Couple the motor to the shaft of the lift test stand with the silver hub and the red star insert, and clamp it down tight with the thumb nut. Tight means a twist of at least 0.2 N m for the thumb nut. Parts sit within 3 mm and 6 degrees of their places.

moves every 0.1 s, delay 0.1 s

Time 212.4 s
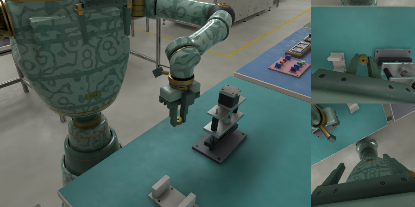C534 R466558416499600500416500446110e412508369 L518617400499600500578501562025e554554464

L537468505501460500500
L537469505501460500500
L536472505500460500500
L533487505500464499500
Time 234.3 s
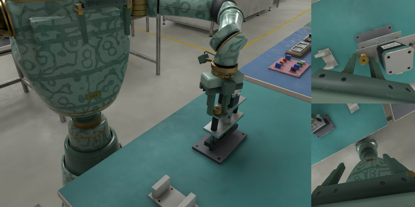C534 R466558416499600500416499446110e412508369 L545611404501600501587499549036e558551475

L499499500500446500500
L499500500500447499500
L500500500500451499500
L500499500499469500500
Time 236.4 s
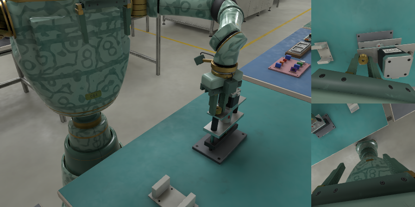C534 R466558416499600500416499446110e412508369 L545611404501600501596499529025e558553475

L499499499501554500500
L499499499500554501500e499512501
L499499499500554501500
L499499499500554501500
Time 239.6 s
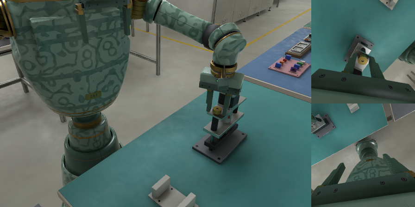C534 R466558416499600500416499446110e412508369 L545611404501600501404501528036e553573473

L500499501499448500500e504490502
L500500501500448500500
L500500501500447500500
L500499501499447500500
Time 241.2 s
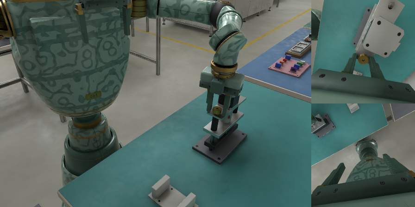C534 R466558416499600500416499446110e412508369 L545611404501600501594500467036e558555475

L499499501500448500500
L500499501499448500500e500495500
L500499500499447500500
L500500500500448500500
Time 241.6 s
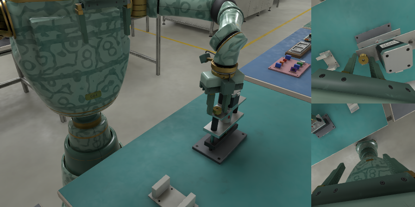C534 R466558416499600500416499446110e412507369 L545611404500600501590499543036e558552475

L499500500500448500500
L499499500500448499500
L500499501500451499500
L500499501499469500500
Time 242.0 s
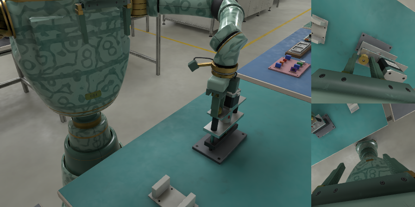C534 R466558416499600500416499446110e412507369 L545611404501600501535498593036e558548474

L500499500499489500500
L500500500500498500500
hold
hold
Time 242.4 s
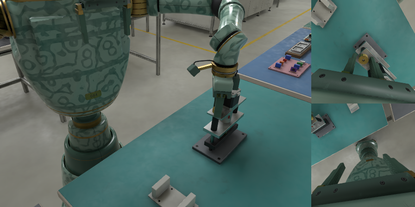C534 R466558416499600500416499446110e412507369 L545611404501600501517499599036e558547475

L499499501500501500464
hold
L500499500
hold
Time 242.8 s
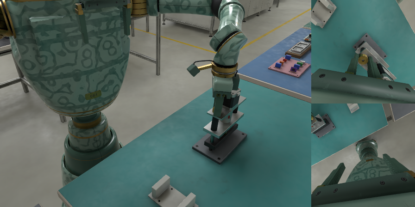C534 R466558416499600500416499446110e412507369 L545611404501600501518499598026e558548475

L500499500500503500500
L500499500500522500500
L500499499500542500500
L500499499500552500500
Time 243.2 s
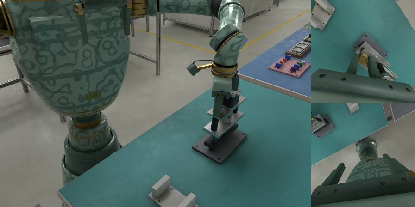C534 R466558416499600500416499446110e412507369 L545611404501600501538499592026e558549475

L500499499500554500500
L500499499501555500500
L499499499501555500500
L499499499501554500500
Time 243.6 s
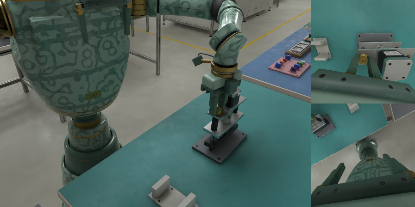C534 R466558416499600500416499446110e412507369 L545611404501600501593499537026e558553475

L499499499501554500500
L499499499501555500500
L499499499500555500500
L499499499500555501500
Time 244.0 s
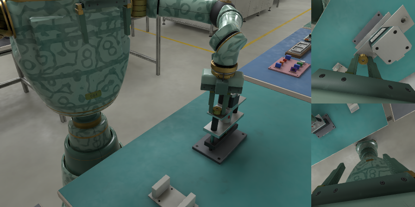C534 R466558416499600500416499446110e412507369 L545611404501600501592500460026e558557475

L499499499501554501500
L499499499501554501500
L499498499500554501500
L499498499500554501500
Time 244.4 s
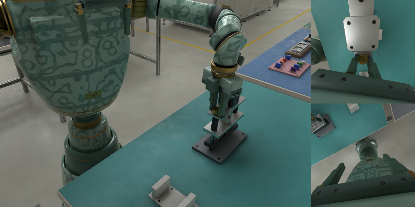C534 R466558416499600500416499446110e412507369 L545611404501600501535500406026e557561475

L499498499501555501500
L499498499501554500500
L499498499501554500500e496514496
L499498499501555500500
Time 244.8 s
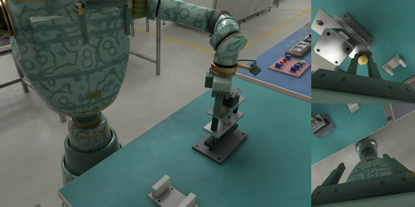C534 R466558416499600500416499446110e412507369 L545611404501600501458501409026e556566475

L499498499501555500500
L499498499501555500500
L499498499501553500500
L499498499501548500500
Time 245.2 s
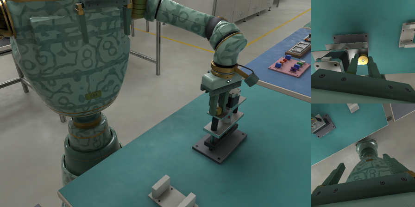C534 R466558416499600500416499446110e412507369 L545611404500600501406501467026e554571474

L499498499500541500500
L499498499500535500500
L499498499500531500500
L499498499500525500500
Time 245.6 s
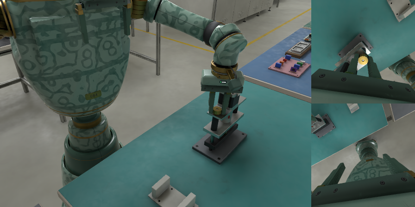C534 R466558416499600500416499446110e412507369 L545611404501600501403500523026e553574473

L499498500500519500500
L499498500500511500500
L499498500500505500500
hold
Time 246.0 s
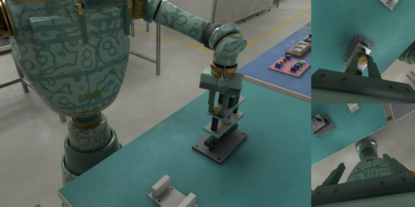C534 R466558416499600500416499446110e412507369 L545611404500600501410500543025e553575473

hold
L500498500500501500515
hold
hold
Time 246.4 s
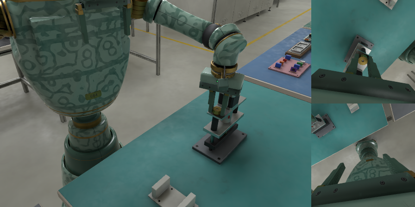C534 R466558416499600500416499446110e412507369 L545611404501600501410500544040e553575473

L499500501
L499498501
L499491501
L499481501
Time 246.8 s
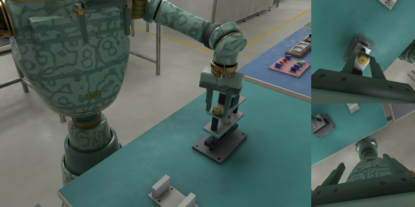C534 R466558416499600500416499446110e412508369 L545609404500600501410500545040e553574473

L498469504500497500503
L496461510500492500514
L490461521500482500500
L484466531500474500511
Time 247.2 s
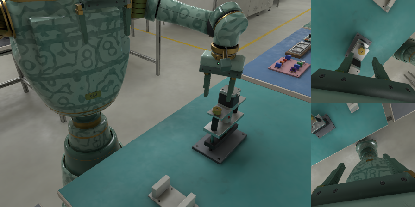C534 R466558416499600500416499446110e412507369 L543595408501600500406501533054e557561475

L481472536500470501500
L482477535501470501505
L485483528501475501500
L490489519501483501500
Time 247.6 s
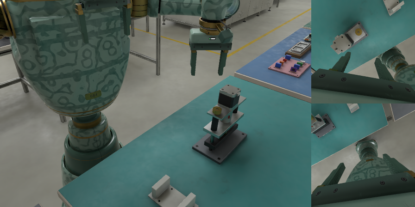C534 R466558416499600500416499446110e412508369 L536585421501600500400501493070e560550487

L494494510501491501500
L497498504
hold
L500500500500500500500
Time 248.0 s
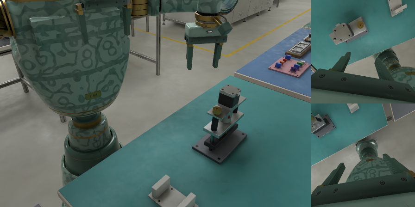C534 R466558416499600500416499446110e412508369 L535583424500600501401501485070e560548489

hold
hold
hold
hold
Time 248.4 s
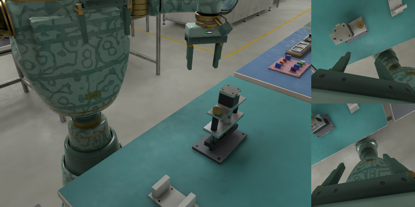C534 R466558416499600500416499446110e412507369 L535583424500600501401501485070e560548489

hold
hold
